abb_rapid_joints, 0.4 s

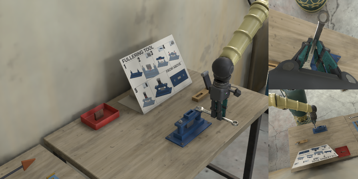R joints 140 17 56 119 -50 -60 90, 548 58 106, 1 -1 -100, 25 97 0, 17. Torso joints 455. Base. Camera 224 1330 988, 44 -74 -50, -87 -48 -5
MoveAbsJ [140.0,17.2,56.1,118.7,-50.3,-60.1,90.2], vmax, fine, tool0;
g_MoveTo 17.2;
Set_torso [455.5];
Set_base [0.0,0.0,0.0];

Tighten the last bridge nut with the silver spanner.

MoveAbsJ [139.7,18.2,56.8,119.7,-50.8,-60.2,87.8], vmax, fine, tool0;
g_MoveTo 6.9;
